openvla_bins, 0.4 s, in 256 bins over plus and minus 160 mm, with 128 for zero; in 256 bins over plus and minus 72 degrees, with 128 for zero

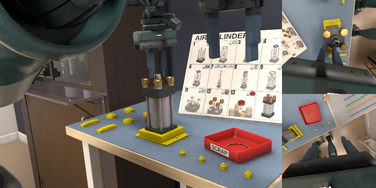R 162 -73 526, 9 97 23, 48 16 -86, 78. L 46 -57 832, 8 97 23, -92 16 -37, 20. Base. Camera 310, -8 -97 -22

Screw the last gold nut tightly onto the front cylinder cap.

128 128 128 128 128 128 180 128 130 128 129 134 129 34 128 128 128
